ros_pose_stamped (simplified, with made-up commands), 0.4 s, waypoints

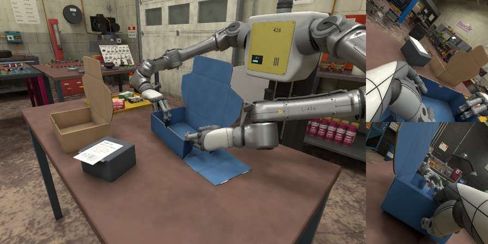R 603 -118 49, -7 39 -92, 1 92 39, 7, tips 19 53 131, 25 77 135, 6 76 135, -11 46 59. L 598 102 77, -2 -98 -21, -99 0 11, 19, tips 16 -26 122, 17 -75 124, 7 -47 80, -11 -43 71. Base. Camera 989 640 383, -50 -78 -38, -84 54 1
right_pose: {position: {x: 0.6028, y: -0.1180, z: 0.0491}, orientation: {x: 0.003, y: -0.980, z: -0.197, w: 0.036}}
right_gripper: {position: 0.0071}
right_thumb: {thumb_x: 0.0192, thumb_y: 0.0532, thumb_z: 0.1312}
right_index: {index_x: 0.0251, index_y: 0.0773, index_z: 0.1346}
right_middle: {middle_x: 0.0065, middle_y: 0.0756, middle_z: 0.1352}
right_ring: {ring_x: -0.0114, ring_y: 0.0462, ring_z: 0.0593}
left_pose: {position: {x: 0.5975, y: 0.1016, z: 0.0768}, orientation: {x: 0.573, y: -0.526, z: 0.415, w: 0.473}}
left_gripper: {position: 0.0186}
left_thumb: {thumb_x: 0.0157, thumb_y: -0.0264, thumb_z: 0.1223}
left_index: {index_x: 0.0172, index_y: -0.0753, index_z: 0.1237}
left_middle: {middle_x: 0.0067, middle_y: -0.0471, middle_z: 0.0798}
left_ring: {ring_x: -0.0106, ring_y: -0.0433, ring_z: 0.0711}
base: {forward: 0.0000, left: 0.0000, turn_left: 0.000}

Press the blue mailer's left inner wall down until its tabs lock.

right_pose: {position: {x: 0.6035, y: -0.1182, z: 0.0371}, orientation: {x: 0.006, y: -0.978, z: -0.205, w: 0.035}}
right_gripper: {position: 0.0000}
right_thumb: {thumb_x: 0.0223, thumb_y: 0.0764, thumb_z: 0.1181}
right_index: {index_x: 0.0244, index_y: 0.0685, index_z: 0.1335}
right_middle: {middle_x: 0.0059, middle_y: 0.0684, middle_z: 0.1323}
right_ring: {ring_x: -0.0112, ring_y: 0.0466, ring_z: 0.0606}
left_pose: {position: {x: 0.5973, y: 0.1021, z: 0.0909}, orientation: {x: 0.573, y: -0.521, z: 0.410, w: 0.482}}
left_gripper: {position: 0.0261}
left_thumb: {thumb_x: 0.0152, thumb_y: -0.0230, thumb_z: 0.1223}
left_index: {index_x: 0.0121, index_y: -0.0829, index_z: 0.1226}
left_middle: {middle_x: 0.0066, middle_y: -0.0471, middle_z: 0.0804}
left_ring: {ring_x: -0.0106, ring_y: -0.0433, ring_z: 0.0716}
